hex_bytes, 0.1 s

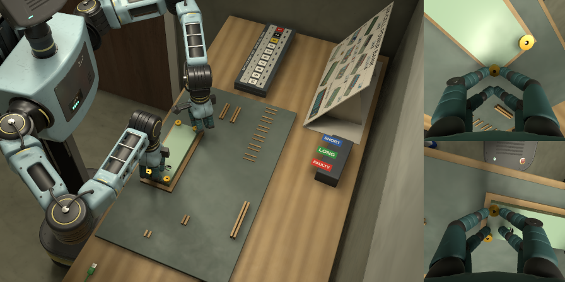R -173 1134 739, 0 100 0, 18 0 98, 15, tips 19 -16 132, 19 15 131, -19 15 131, -19 -15 131. L -36 1137 917, 1 100 1, -37 -1 93, 13, tips 19 15 131, 19 -14 131, -19 -7 128, -19 5 128. Base. Camera 1199, 0 80 60, 100 0 0

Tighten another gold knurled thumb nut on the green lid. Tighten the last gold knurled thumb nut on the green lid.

8047FA801800800800FF78007E17F480081C7FE8008257FF8007DC7FF80080080080B8057FAFFF80181780D8007E1814800800800800800800800800800
